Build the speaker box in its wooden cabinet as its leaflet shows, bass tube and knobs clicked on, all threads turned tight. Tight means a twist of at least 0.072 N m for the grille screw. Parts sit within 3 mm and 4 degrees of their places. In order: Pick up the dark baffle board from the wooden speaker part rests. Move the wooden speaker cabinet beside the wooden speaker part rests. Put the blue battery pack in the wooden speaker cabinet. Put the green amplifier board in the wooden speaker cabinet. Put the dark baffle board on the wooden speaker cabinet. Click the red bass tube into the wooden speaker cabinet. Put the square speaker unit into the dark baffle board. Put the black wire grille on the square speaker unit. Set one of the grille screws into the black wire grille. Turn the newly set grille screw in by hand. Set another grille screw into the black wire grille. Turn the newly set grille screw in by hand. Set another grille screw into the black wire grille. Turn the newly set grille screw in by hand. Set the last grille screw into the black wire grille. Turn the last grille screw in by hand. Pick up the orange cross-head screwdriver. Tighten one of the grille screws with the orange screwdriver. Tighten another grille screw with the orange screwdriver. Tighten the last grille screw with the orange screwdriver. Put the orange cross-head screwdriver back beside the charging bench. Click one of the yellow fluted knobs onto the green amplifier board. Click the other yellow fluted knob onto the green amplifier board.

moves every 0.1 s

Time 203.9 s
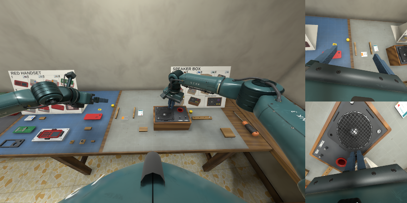C542 R530619364500600500423500564008e579549308 L428590353519571568597499474110e369542258 E500543

R501500500499556500500
R501500500499556499500
R501500500499557499500
R501500500499557499500
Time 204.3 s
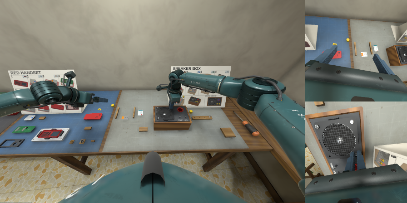C542 R530619364500600500496500600007e580548309 L428590353519571568597499474110e369542258 E500543

R501500500499557499500
R501500500499557499500
R501500500499556499500
R501500499499556499500
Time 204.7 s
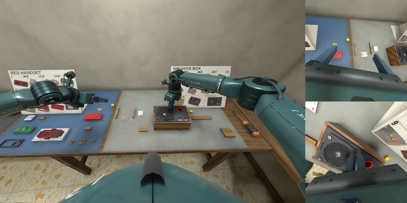C542 R530619364499600500571501571007e580548308 L428590353519571568597499474110e369542258 E500543

R501500499499557499500
R501500499499557499500
R500500499499556499500
R500500499499556499500
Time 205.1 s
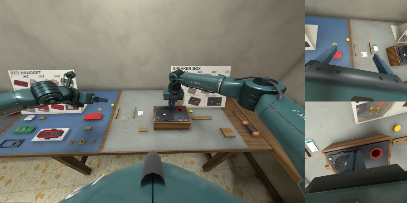C542 R530619364500600500600500495007e580548308 L428590353519571568597499474110e369542258 E500543

R500500499499556499500
R500500499499557500500
R500500499499557500500
R500500499499556500500
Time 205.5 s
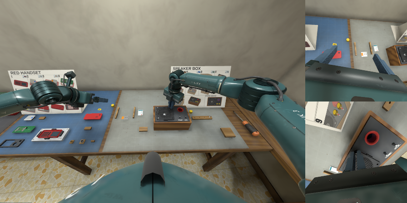C542 R530619364500600501563501423007e580548308 L428590353519571568597499474110e369542258 E500543

R500500499499556499500
R500500500498557500500
R500500500499557500500
R500500500499557500500
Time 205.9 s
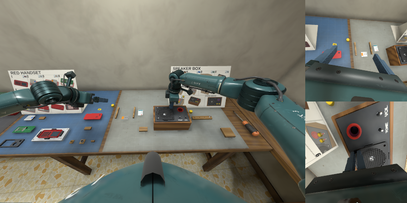C542 R530619364500600501485501401007e580548308 L428590353519571568597499474110e369542258 E500543

R500500500499552499500
R500500500499533500500
R500500500500513500500
hold
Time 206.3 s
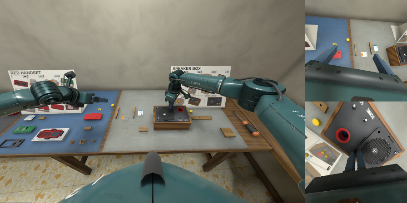C542 R530619364500600500447500415007e580549308 L428590353519571568597499474110e369542258 E500543

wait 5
R500501500
hold
hold
R500501500500500500510
R500501500500500500507
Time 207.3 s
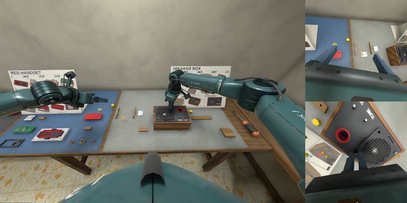C542 R530619364500600500448500415017e580549308 L428590353519571568597499474110e369542258 E500543

hold
hold
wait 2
R500500500500487500500
R500500500500465500500e499496500
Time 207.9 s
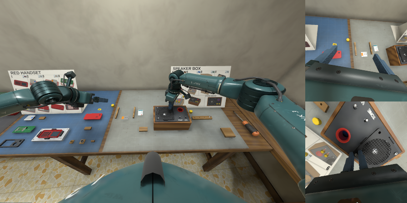C542 R530619364500600500454500411014e580549308 L428590353519571568597499474110e369542258 E500543

R500500500501450500500
R500500501501445501500
R500500500500443501500
R500500500501443500500
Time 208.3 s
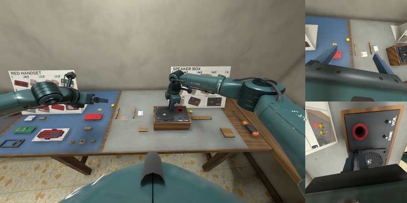C542 R530619364499600500529500404014e580549308 L428590353519571568597499474110e369542258 E500543

R500500500501443500500
R500500500501443500500
R500500500501444501500
R500500500501444501500
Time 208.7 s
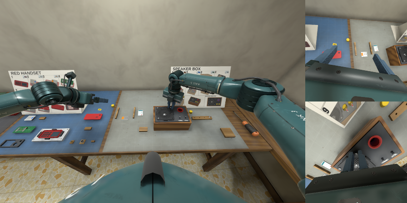C542 R530619364500600500591500457014e580549308 L428590353519571568597499474110e369542258 E500543

R500500500501444500500
R500500500501443500500
R500500500500443500500
R500500500500443500500
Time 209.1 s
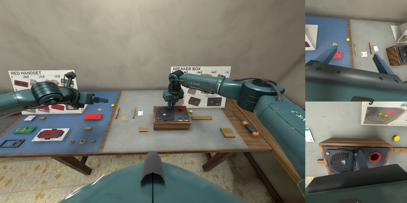C542 R530619364500600500592500538014e580549308 L428590353519571568597499474110e369542258 E500543

R499500500501444501500
R500500500501444501500
R501500500501444501500
R500500500500443500500
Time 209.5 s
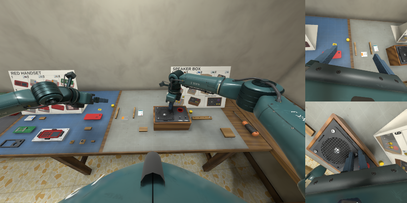C542 R530619364500600500534500594014e580549308 L428590353519571568597499474110e369542258 E500543

R500500500501443500500e499496501
R500500500501443501500
R500500500501444501500
R500500500500444500500
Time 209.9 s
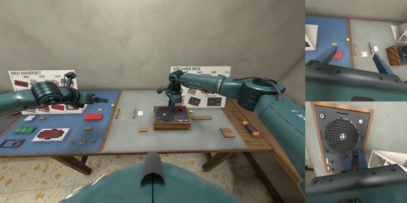C542 R530619364500600500453500588014e580548308 L428590353519571568597499474110e369542258 E500543

R500500500500443500500
R500500500501443500500
R500500500501444501500
R500500500501444501500
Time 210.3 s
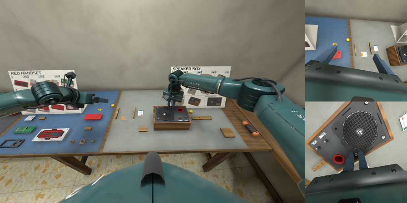C542 R530619364500600500403500525014e580549308 L428590353519571568597499474110e369542258 E500543

R500500500501444500500
R500500500501444500500
R500500500500456500500
R500500500500478500500
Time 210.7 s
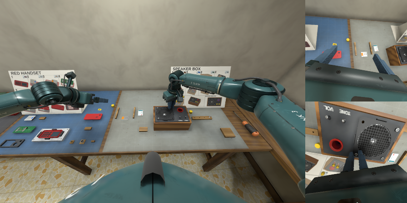C542 R530619364500600500413500451014e580549308 L428590353519571568597499474110e369542258 E500543

R500500500500494500500
R500500500
hold
R500500500500500500486
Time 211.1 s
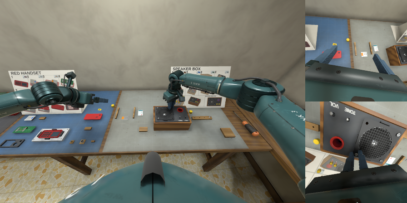C542 R530619364500600500416500446014e580549308 L428590353519571568597499474110e369542258 E500543

hold
hold
hold
R500500500500504500500
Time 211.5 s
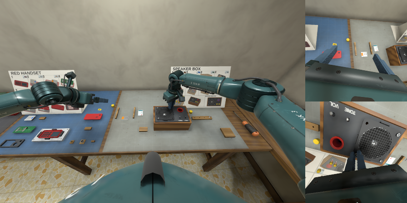C542 R530619364500600500416500446008e580549308 L428590353519571568597499474110e369542258 E500543

R500500500500523500500
R500500500499544500500
R500500500499554499500
R500500500499556499500
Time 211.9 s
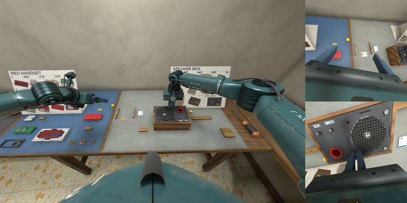C542 R530619364501600500400501507008e579549308 L428590353519571568597499474110e369542258 E500543

R500500500500557500500e500497501
R500500500500557500500
R500500500499556500500
R500500500499556500500
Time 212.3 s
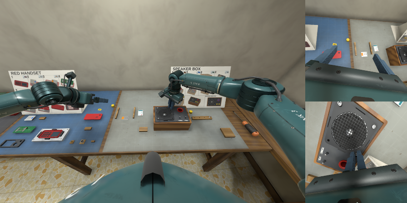C542 R530619364500600500438500578008e580549308 L428590353519571568597499474110e369542258 E500543

R500500500499557499500
R500500500499557499500
R500500500499556499500
R500500500499556500500
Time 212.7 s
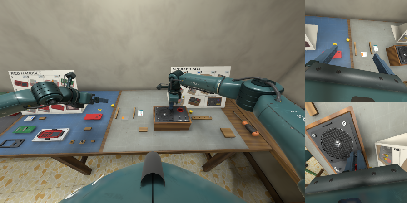C542 R530619364500600500516500599008e579549308 L428590353519571568597499474110e369542258 E500543

R500500500499557500500
R500500500499557500500
R500500500499557499500
R500500500499557499500
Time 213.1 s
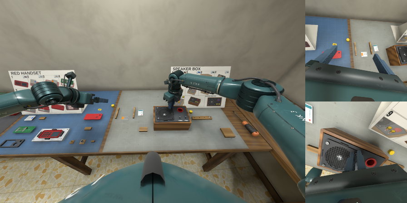C542 R530620364500600499584500554008e579549308 L428590353519571568597499474110e369542258 E500543

R500500500499557499500
R500500500500556499500
R500500500500556499500
R500500500499556500500
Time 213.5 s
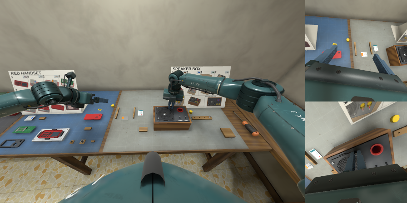C542 R530620364500600500597500475008e580549308 L428590353519571568597499474110e369542258 E500543

R500500500499557500500e499497501
R500500500499557499500
R500500500499556499500
R500500500499556499500
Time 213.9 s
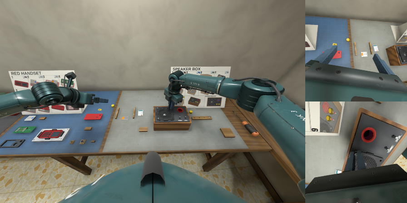C542 R530620364500600500546500411008e579549308 L428591353519571568597499474110e369542258 E500543

R500499500499557500500
R500499500499557500500
R500499500499556499500
R500499500499552499500
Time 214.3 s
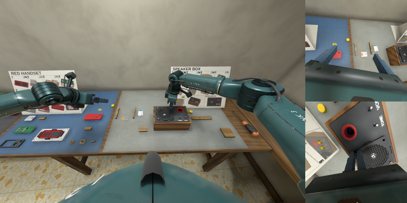C542 R530620364500600500466500406008e579549308 L428591353519571568597499474110e369542258 E500543

R500499500500534500500
hold
R500499500500502500500
hold
hold
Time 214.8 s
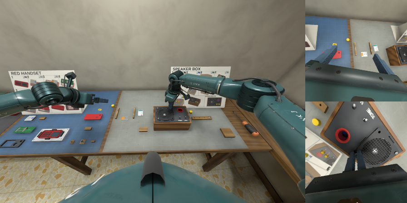C542 R530620364500600500448500415008e580549308 L428591353519571568597499474110e369542258 E500543

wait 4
R500498500500500500510
R500498500500500500507
hold
hold
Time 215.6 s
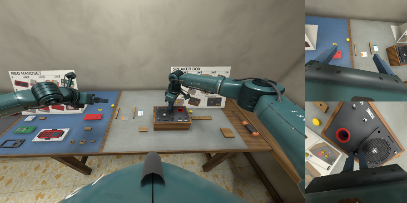C542 R530619364500600500448500415015e580549308 L428591353519571568597499474110e369542258 E500543

hold
R500501500
R500501500500488500500
R500501500500468500500
R500500500501453500500
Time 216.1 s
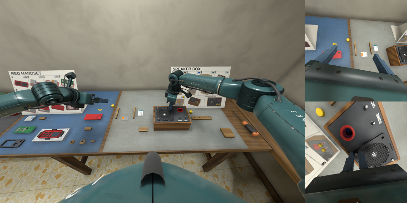C542 R530620364500600500476500403015e579549308 L428591353519571568597499474110e369542258 E500543

R500500500501448501500
R500500500501447501500
R500500500500448500500
R500500500501448500500
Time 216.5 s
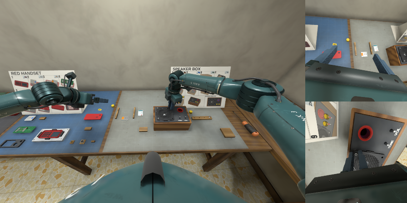C542 R530620364500600500550500414015e580549308 L428591353519571568597499474110e369542258 E500543

R500500500501447501500
R500500500501447501500
R500500500501447500500
R500500500501448500500
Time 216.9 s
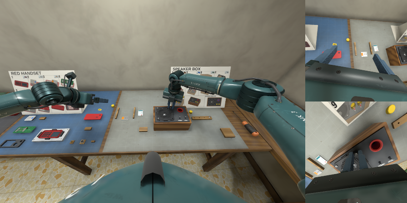C542 R530620364500600500597500474015e580549308 L428591353519571568597499474110e369542258 E500543

R500500499500448500500
R500500500500447500500
R500500500501447501500
R500500500501448501500e500496501
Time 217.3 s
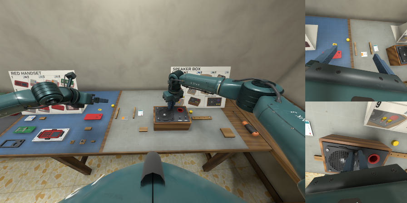C542 R530620364500600500587501549015e580550308 L428591353519571568597499474110e369542258 E500543

R500500500501448500500
R500500500501447500500
R500500500501447501500
R501500500500448501500
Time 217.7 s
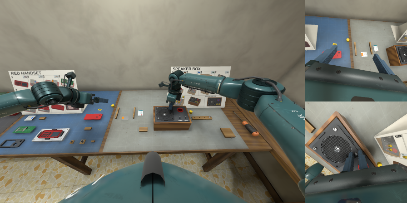C542 R530619364500600500528500596015e580548308 L428590353519571568597499474110e369542258 E500543

R500500500500448500500
R500500500501447500500
R500500500501447501500
R500500500500459501500
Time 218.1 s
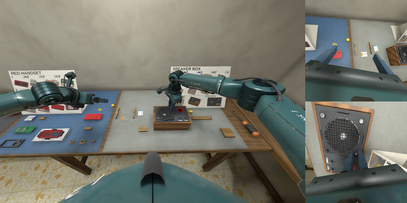C542 R530619364500600500454500589015e580549308 L428590353519571568597499474110e369542258 E500543

R500500500500480500500
hold
hold
R500500500500500500485
hold
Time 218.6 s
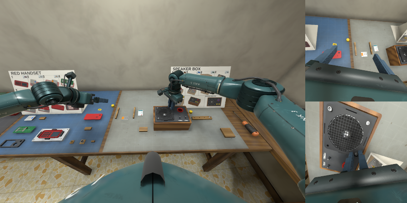C542 R530619364500600500445500584014e580549308 L428590353519571568597499474110e369542258 E500543

hold
hold
R500500500500504500500
R500500500500522500500
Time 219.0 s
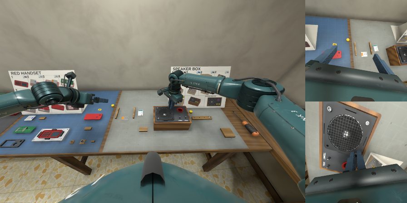C542 R530619364500600500447500585007e579549308 L428590353519571568597499474110e369542258 E500543

R500500500499541500500
R500500500499550500500
R500500500499552499500
R500500500499553499500
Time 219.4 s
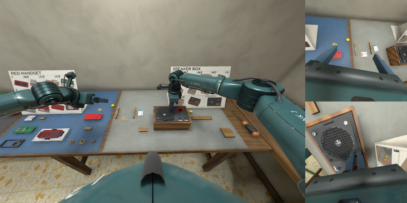C542 R530619364500600500511500599007e579549308 L428590353519571568597499474110e369542258 E500543

R500500500499553499500
R500500500500553500500
R500500500500552500500
R500500500499552499500e501496499
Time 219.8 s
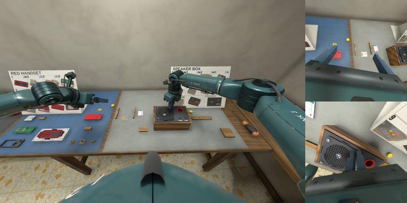C542 R530619364500600500578500563007e580549308 L428590353519571568597499474110e369542258 E500543

R500500500499553499500
R500500500499553499500
R500500500500552500500
R500500500500552500500
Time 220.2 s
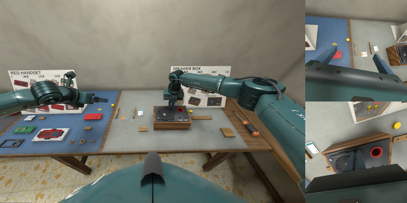C542 R530619364500600500600500491007e580548308 L428590353519571568597499474110e369542258 E500543

R500499500499553499500
R500499500499553499500
R500499500499553500500
R500499500499553500500
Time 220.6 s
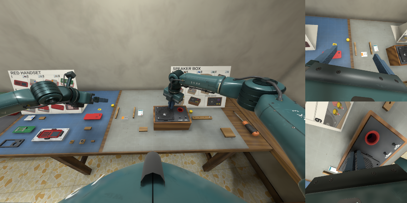C542 R530619364500600500564500423007e580548308 L428590353519571568597499474110e369542258 E500543

R500499500499553500500
R500499500499552499500
R500499500499552499500
R500499500499553499500
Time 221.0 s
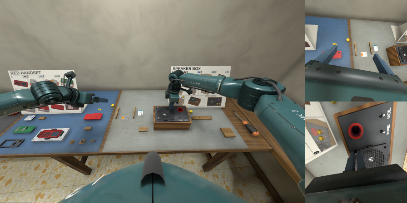C542 R530619364500600500493500400007e580548308 L428590353519571568597499474110e369542258 E500543

R500499500499550500500
R500499500500531500500
R500499500500511500500
hold
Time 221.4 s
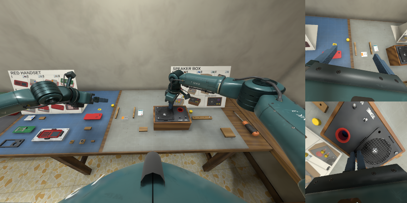C542 R530619364500600500448500415007e580548308 L428590353519571568597499474110e369542258 E500543

R500499500500500500500
hold
hold
R500499500500500500510
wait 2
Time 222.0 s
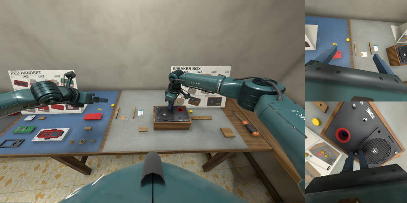C542 R530619364500600500448500415017e580548308 L428590353519571568597499474110e369542258 E500543

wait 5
R500501500
hold
R500501500
hold
hold
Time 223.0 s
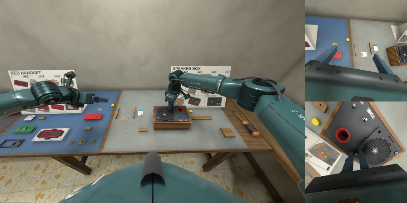C542 R530619364500600500448500415017e580549308 L428590353519571568597499474110e369542258 E500543

R502489499500495500500
R504479499500490500500
R509479500500486500500
R514486499500482500500
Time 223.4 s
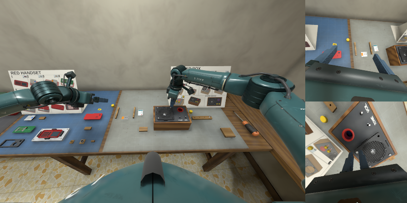C542 R533612364500600500462500407017e582545308 L428590353519571568597499474110e369542258 E500543

R518491499500480501500
R520494499500480501500
R522497499500481500500
R523498498500481500500
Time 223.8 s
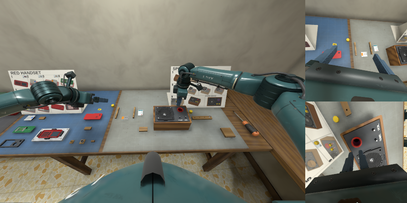C542 R540610363500600500487500401017e589544306 L428590353519571568597499474110e369542258 E500543

R525499498501480500500
R525500499501480500500
R525501499500481500500
R525502498500481500500
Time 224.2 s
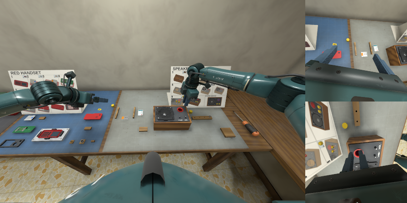C542 R552610363500600500519500402017e596544302 L428590353519571568597499474110e369542258 E500543

R526503498500480500500
R527503498500480500500e514497491
R527504499500481500500
R526505499501481500500
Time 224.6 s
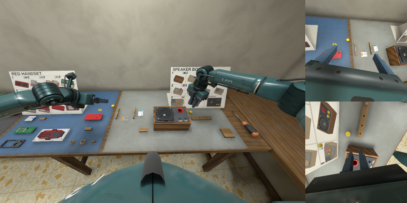C542 R564613362500600500547500412017e602544298 L428591353519571568597499474110e369542258 E500543

R526507498501480500500
R526506498500480500500
R527506499500480500500
R527507499500480500500
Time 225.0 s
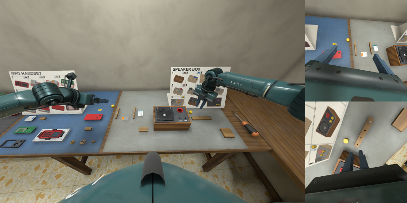C542 R575615361499600500571500429017e607545294 L428591353519571568597499474110e369542258 E500543

R526508498501481500500
R525509498501481500500
R525509499501480500500
R524510499500480499500
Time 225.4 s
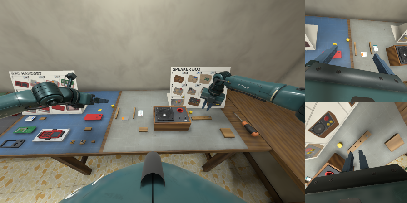C542 R586619361499600500588500453017e611547291 L428591353519571568597499474110e369542258 E500543

R524511499500481499500
R522513499500480500500
R521514499501480500500
R519515499501481500500
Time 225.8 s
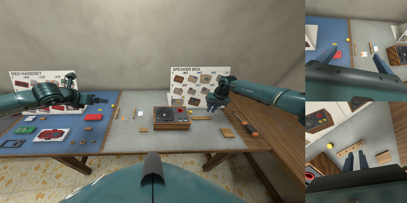C542 R595625360500600500598500480017e612549289 L428591353519571568597499474110e369542258 E500543

R515517499501481500500
R511518499500482500500
R506512500500489500500
R502504500
